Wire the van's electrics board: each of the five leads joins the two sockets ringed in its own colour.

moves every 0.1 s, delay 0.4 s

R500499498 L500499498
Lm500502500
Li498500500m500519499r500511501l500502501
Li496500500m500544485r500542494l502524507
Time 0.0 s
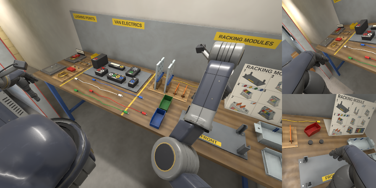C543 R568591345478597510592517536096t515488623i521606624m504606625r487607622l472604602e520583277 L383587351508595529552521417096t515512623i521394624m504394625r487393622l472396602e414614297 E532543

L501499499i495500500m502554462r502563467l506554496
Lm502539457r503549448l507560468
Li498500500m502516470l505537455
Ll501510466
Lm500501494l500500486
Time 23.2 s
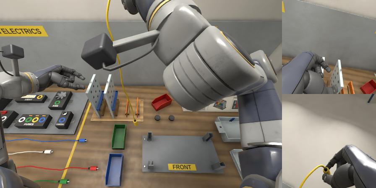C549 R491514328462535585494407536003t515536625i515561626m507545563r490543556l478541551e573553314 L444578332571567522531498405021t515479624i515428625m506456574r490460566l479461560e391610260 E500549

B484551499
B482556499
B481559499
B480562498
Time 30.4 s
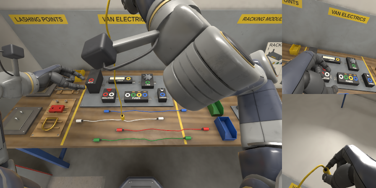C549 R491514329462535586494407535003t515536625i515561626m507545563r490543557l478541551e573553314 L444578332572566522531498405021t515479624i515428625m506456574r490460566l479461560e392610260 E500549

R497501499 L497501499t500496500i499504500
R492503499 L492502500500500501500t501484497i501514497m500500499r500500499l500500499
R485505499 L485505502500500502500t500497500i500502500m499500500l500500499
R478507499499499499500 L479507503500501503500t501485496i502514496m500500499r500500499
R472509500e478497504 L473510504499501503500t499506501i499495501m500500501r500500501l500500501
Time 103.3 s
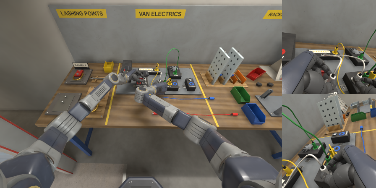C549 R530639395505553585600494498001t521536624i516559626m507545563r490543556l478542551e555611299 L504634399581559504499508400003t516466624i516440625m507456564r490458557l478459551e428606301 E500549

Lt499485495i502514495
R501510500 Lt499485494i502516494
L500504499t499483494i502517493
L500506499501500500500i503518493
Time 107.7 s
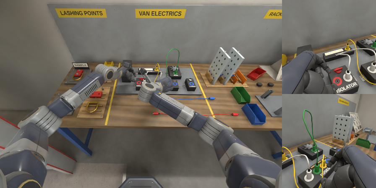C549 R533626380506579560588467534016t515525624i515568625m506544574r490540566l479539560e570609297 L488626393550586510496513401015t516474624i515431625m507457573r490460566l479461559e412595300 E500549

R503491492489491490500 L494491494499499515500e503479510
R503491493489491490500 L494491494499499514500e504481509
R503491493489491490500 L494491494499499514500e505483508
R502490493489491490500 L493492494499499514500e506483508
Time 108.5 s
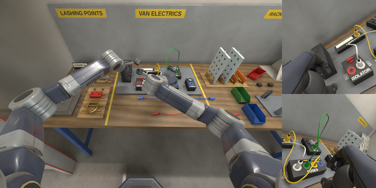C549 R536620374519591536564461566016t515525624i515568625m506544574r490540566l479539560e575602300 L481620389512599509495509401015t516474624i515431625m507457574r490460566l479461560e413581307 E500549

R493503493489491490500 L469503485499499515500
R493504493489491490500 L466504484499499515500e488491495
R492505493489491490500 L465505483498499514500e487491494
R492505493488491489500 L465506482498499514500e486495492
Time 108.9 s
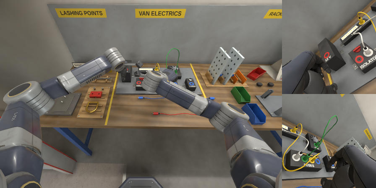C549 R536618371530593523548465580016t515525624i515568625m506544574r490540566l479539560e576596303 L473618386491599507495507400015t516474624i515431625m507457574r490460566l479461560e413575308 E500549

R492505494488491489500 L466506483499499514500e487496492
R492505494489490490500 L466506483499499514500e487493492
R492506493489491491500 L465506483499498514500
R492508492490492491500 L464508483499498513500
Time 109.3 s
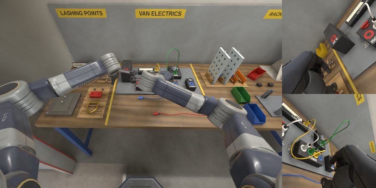C549 R532620367544589510529475592016t515525624i515568625m506544574r490540566l479539560e574593306 L455621378467594505495504400015t516474624i515431625m507457574r490460566l479461560e405572304 E500549

R492510492491492491500 L463510483499499512500
R492513492492493493500 L462514482499499511500e482501484
R493516492493495494500 L461516481499499509500e482502482
R494517493495496496500 L464517483499500506500e482501481
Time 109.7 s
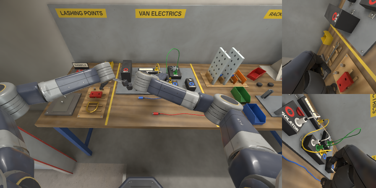C549 R529623364556583502513488598016t515525624i515568625m506544574r490540566l479539560e570590308 L439623371448586503497502400015t516474624i515431625m507457574r490460566l479461560e399570300 E500549

R494515494497497497500 L470515485499500504500
R496512495498498498500 L478511489500500503500
R498507496499499499500 L487507493500500502500
R500503498 L494503496
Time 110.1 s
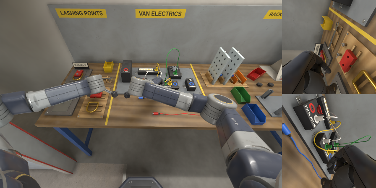C549 R526629361563577499504498600016t515525624i515568625m506544574r490540566l479539560e567591309 L422630364438578502498500400015t516474624i515431625m507457574r490460566l479461560e391570292 E500549

R501500499500500500500
hold
hold
hold
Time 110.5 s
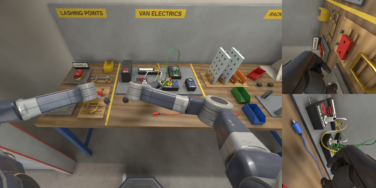C549 R525633360565576499502500600016t515525624i515568625m506544574r490540566l479539560e565593309 L415634361435576501498500400015t516474624i515431625m507457574r490460566l479461560e388571288 E500549

hold
L501498498
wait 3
B500498500
B501490500
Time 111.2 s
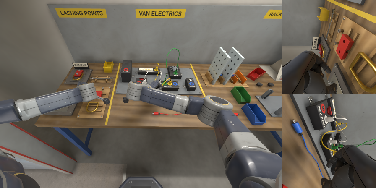C549 R525633360565576499502500600016t515525624i515568625m506544574r490540566l479539560e565593309 L415633361435576501498500400015t516474624i515431625m507457574r490460566l479461560e387571287 E500549

R501500499 B503480500
B505469499
B507460499
B508451499
B508444499
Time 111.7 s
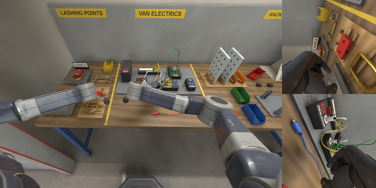C549 R526633360566575499502500600016t515525624i515568625m506544574r490540566l479539560e568593309 L416634361436576501498500400015t516474624i515431625m507457574r490460566l479461560e390571288 E500549

B509439498
B510436498
B510435499
B510434499
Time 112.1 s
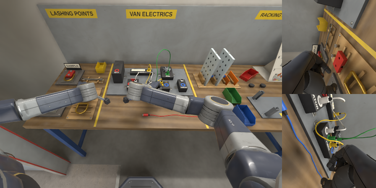C549 R526633360565576499502500600016t515525624i515568625m506544574r490540566l479539560e569593309 L416633361435576501498500400015t516474624i515431625m507457574r490460566l479461560e391571288 E500549

B510436499
B509439498
B508444498
B507450499
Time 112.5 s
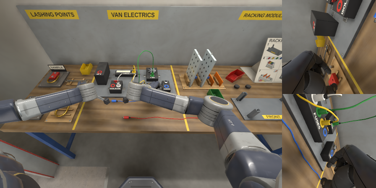C549 R525633360565576499502500600016t515525624i515568625m506544574r490540566l479539560e569593309 L415633360435576501498500400015t516474624i515431625m507457574r490460566l479461560e391571288 E500549

B506459499
B505468499
B504478500
B502488500
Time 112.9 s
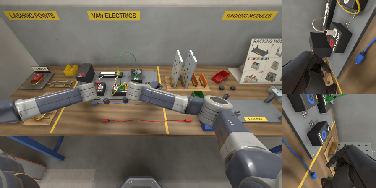C549 R524633360565576499502500600016t515525624i515568625m506544574r490540566l479539560e567593309 L415633360435576501498500400015t516474624i515431625m507457574r490460566l479461560e389571287 E500549

hold
hold
hold
hold
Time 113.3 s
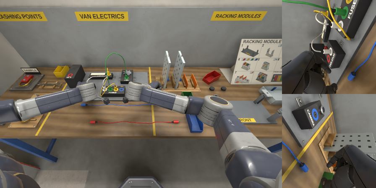C549 R524633360565576499502500600016t515525624i515568625m506544574r490540566l479539560e564593308 L415633360435576501498500400015t516474624i515431625m507457574r490460566l479461560e386571287 E500549

hold
hold
hold
hold
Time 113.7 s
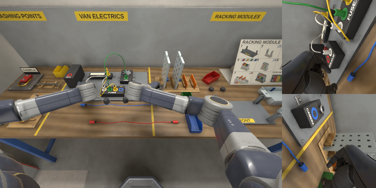C549 R525633360565576499502500600016t515525624i515568625m506544574r490540566l479539560e566593309 L415633360435576501498500400015t516474624i515431625m507457574r490460566l479461560e388571287 E500549

hold
R500504499 L499503499t500499500i501502500
R499509499 L498509499t500490498i501510498m500500499r500500498l500500499
R497517498500499500500 L496517498t500497500i501503500m499500500r500501500l501500500
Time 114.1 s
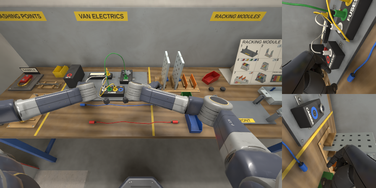C549 R525633360565576499502500600016t515525624i515568625m506544574r490540566l479539560e565593308 L415633360435576501498500400015t516474624i515431625m507457574r490460566l479461560e387571287 E500549

R496524498500498500500 L494523498500499501500t500489497i501511497m500500498r500500498l500499498
R496528498 L494527498t500500501i500501500m500500501r500500501l500500501
R497528499500499500500 L495527499t500505501i499495501l500500501e503512500
R498523499 L497523499501500500500e504511501
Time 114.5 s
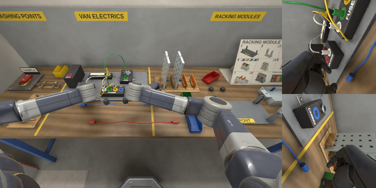C549 R524635360565576499502500600016t515525624i515568625m506544574r490540566l479539560e565594308 L415635360435576501498500400011t516472624i516435625m507457574r490460566l479461559e387572287 E500549

R500517499 L500517499e503508501
R501511499 L501511498
R501507499 L501506499
hold
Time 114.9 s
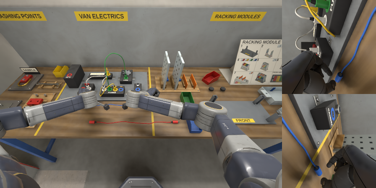C549 R522648360566575500500500600016t515525624i515568625m506544574r490540566l479539560e562600306 L411648360435576501499500400008t515470624i516436625m506457574r490460566l478461560e388579286 E500549

Lt501499500i500501500
Lt502491498i502509498m500500498r500500498l500500499
Lt503483495i503517495m500500497r500500497l501500497
R501502499t501504500i500497500 Lt503480494i504520493m500500497r500500497
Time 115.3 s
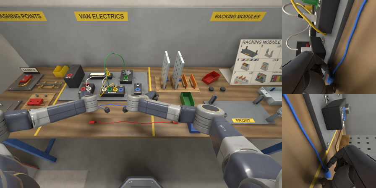C549 R522652360566576500500500600016t514525624i515568625m506544574r490540566l479539560e561601305 L411652361434576502499501400012t514472624i515434625m506457574r490460566l479461560e389581287 E500549

Ri500496500 Lt501490497i502513496m500500497r500500497l501499497
Rt501505500 Lt501491498m500500497r500500497
Rt501504500i500495500 Lm500500497r500500497l500500498
Rt501504500i501495500 Lt501490497m500500497r500500497l500500498
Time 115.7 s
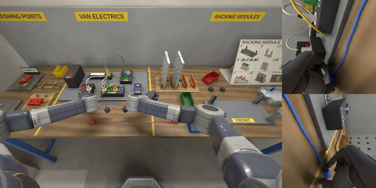C549 R522652361566575500500500600016t514525624i515568625m506544574r490540566l479539560e561601305 L411652361434575502498501400002t515465622i516438624m507457572r490460564l479461558e389581287 E500549

Rt501504500i501494500 Lt501489497i502514496m500500497l500500498
Rt501504500i501493499 Lm500500497r500499497l500499498
Rt501504500i501492499
Rt500504500i501492499 Lt502488496i503515495m500499498l500499498
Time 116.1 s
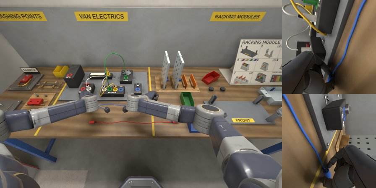C549 R522652361566575501500499600010t514530624i515566626m506543574r490540566l479539560e561601305 L411652361434575502498501400002t515464623i516439624m507456568r490460560l479460555e389581287 E500549

Rt501504500
Rt501503499i501494498 Lm500499498r500499499l500499499
Rt501509497i502488496m500500498r500500498l500500498
Rt502515494i503482493m500500497r500500497
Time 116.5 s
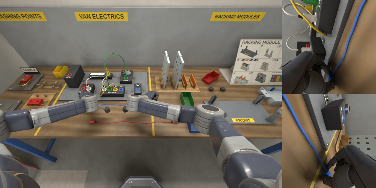C549 R522652361566575501500499600005t514534624i515564626m506543574r490540566l479539560e561601305 L411652361434575502498501400002t515464623i515439625m507456565r490459557l478460553e389581287 E500549

Rt502516494i503481493m500500497r500500497l501500497 Li502515495r499498499
R500502498499500501500m500500497r500500497
R500498498499500502500m500500497r500500497l501501497 L501499498500499498500
R499493497500500504500m500500497r500500497 L502493497500498496500
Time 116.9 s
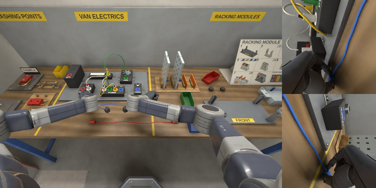C549 R522652361566575501500499600002t515535624i515562626m506544573r490540565l479539559e561601305 L411652361434575502498501400002t515464623i516439625m507455563r490458556l478458551e389581287 E500549

R499484498501500507500t502513496i503484495m500500497r500500497l500500498e510494502 L503484498502497493500
R499476498501501510500t501508498i502490497m500500497r500501497l500500498 L504476497504497491500t501493498i502509497
R498472495501501513500t501506498i501492498m500500497l500500498 L506472495505496489500t500497500i501505499
R498472493501501515500t501507498m500500497l500501498 L508472493506494487500t500497499
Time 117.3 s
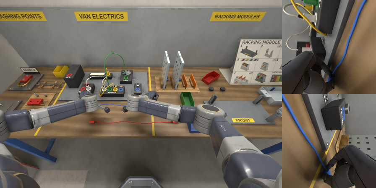C549 R522651360564577500500500600002t515536624i515561625m506544569r490540561l479540555e562601305 L412651360436577501499501400002t515464623i516439625m507455563r490457556l478458551e388581286 E500549

R499475492501501516500r499501499 L510474491507493485500t500495499m500500501r500500501e491498485
R500478491501501516500m500501498l500501499 L511477490507494484500t501494498i501506498e491500483
R500480490502501517500 L511480489507494484500e492504482
R500481488502501517500 L512481488507494484500e493506482
